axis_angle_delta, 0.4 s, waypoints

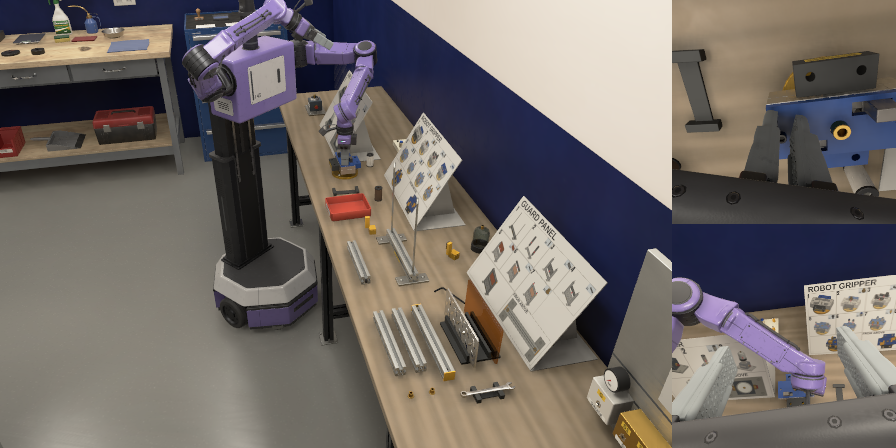R 389 48 560, 47 67 -57, 82 -57 0, 94. L 445 88 83, 0 0 -100, -54 84 0, 14. Base. Camera 1741 -1558 1138, -53 65 -54, 78 63 -2

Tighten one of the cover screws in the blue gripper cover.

right position: 0.0 0.0 0.0
left position: 1.0 -0.4 0.0; rotation: 0.01 0.00 1.00 62.7
base: 0.0 0.0 0.0
